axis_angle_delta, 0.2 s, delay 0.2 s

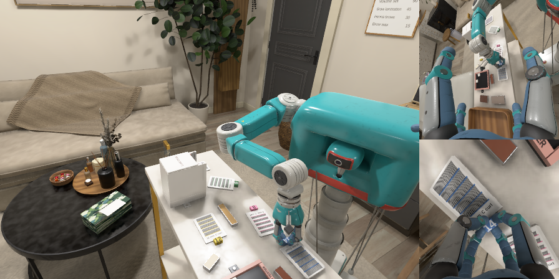R 466 -10 16, 6 18 -98, -30 -94 -19, 10, tips 0 -10 122, 15 0 122, 0 13 122, -15 0 122. L 389 195 349, 16 -77 -61, -98 -17 -5, 126, tips 0 73 123, 73 0 123, 0 -73 123, -73 0 123. Base. Camera 964 146 599, -64 -60 -48, -69 72 1

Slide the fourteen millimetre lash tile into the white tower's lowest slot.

right position: -0.8 -1.9 3.1; rotation: 0.09 -0.04 -1.00 7.6; gripper: 0.0; thumb: 0.0 2.5 -2.0; index: -3.6 0.0 -3.0; middle: 0.0 -3.3 -2.8; ring: 3.6 0.0 -3.0
left position: 0.0 0.0 0.0; rotation: 0.01 -1.00 0.01 0.1
base: 0.0 0.0 0.0
